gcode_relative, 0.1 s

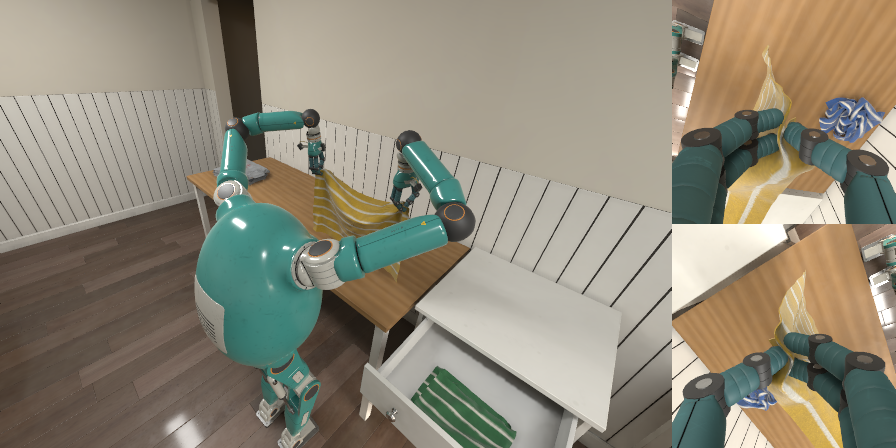R 434 -201 1217, 21 -1 -98, -89 42 -19, 0, tips 0 -6 142, 12 8 145, -12 7 145. L 439 244 1209, 20 -2 -98, 91 37 18, 0, tips 0 8 143, 12 -8 144, -12 -9 145. Base. Camera -372 -624 1666, 63 58 -52, 70 -71 5

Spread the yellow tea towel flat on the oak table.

T1 G91 G1 X0.0 Y0.4 Z0.7 A0.0 B0.0 C0.0 S0.2
T2 G91 G1 X-0.5 Y1.6 Z2.0 A0.0 B-0.2 C0.0 S0.0
